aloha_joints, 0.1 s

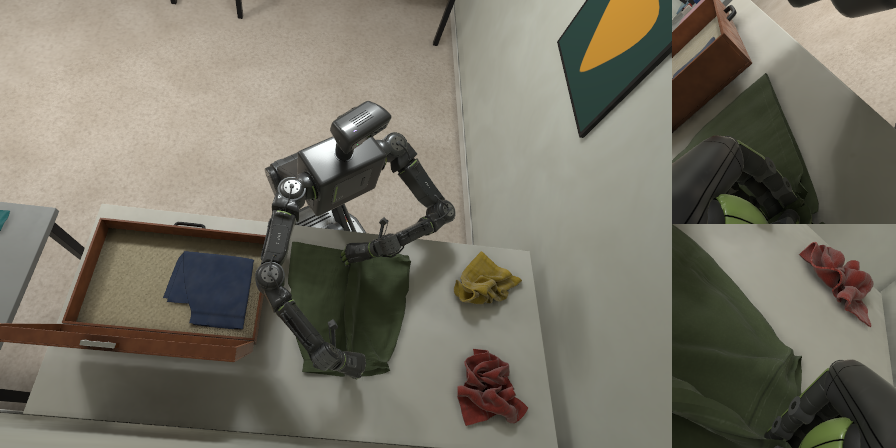R joints 90 45 -91 55 118 -64 -52, 622 -307 47, 0 -1 -100, 58 82 0, 0, tips 15 37 125, 21 51 126, 1 50 126, -13 47 121, -27 49 110. L joints 69 14 -75 108 96 -75 -38, 287 -83 16, -1 -1 -100, 59 81 -1, 0, tips 17 -46 119, 21 -60 124, 4 -62 124, -12 -60 121, -28 -62 109. Torso joints 290. Base. Camera 678 -575 1516, -33 30 -90, 52 85 10
[1.202, 0.252, -1.305, 1.883, 1.669, -1.305, -0.657, 0.00, 0.017, -0.046, 0.119, 0.021, -0.060, 0.124, 0.004, -0.062, 0.124, -0.012, -0.060, 0.121, -0.028, -0.062, 0.109, 1.572, 0.781, -1.589, 0.951, 2.066, -1.117, -0.902, 0.00, 0.015, 0.037, 0.125, 0.021, 0.051, 0.126, 0.001, 0.050, 0.126, -0.013, 0.047, 0.121, -0.027, 0.049, 0.110, 0.290, 0.000, 0.000, 0.000]

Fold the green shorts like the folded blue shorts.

[1.199, 0.253, -1.309, 1.883, 1.665, -1.305, -0.658, 0.00, 0.019, -0.064, 0.110, 0.020, -0.044, 0.118, 0.004, -0.054, 0.122, -0.012, -0.057, 0.121, -0.028, -0.059, 0.109, 1.572, 0.780, -1.589, 0.950, 2.066, -1.117, -0.903, 0.00, 0.020, 0.074, 0.106, 0.019, 0.029, 0.116, 0.005, 0.040, 0.120, -0.013, 0.047, 0.121, -0.027, 0.049, 0.110, 0.290, 0.000, 0.000, 0.000]
